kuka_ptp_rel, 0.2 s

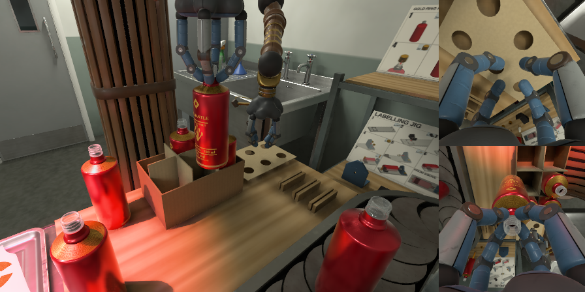R joints 25 82 -110 104 77 -73 -55, 593 -2 414, 0 0 -100, -75 67 0, 20, tips 0 -19 177, 20 0 178, 1 20 177, -19 0 177. L joints 79 48 -130 96 38 -66 48, 457 305 107, 0 0 -100, -100 -6 0, 42, tips 0 30 179, 30 0 179, 0 -31 179, -31 0 179. Torso joints 688. Base. Camera 1022 -260 519, -73 48 -49, 54 84 1

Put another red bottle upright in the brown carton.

R: PTP_REL {A1 -0.20, A2 0.00, A3 0.07, A4 -0.20, A5 0.09, A6 -0.07, A7 -0.02}
R: GRIP(4.9)
L: PTP_REL {A1 0.03, A2 0.03, A3 0.01, A4 -0.09, A5 0.11, A6 0.11, A7 -0.13}
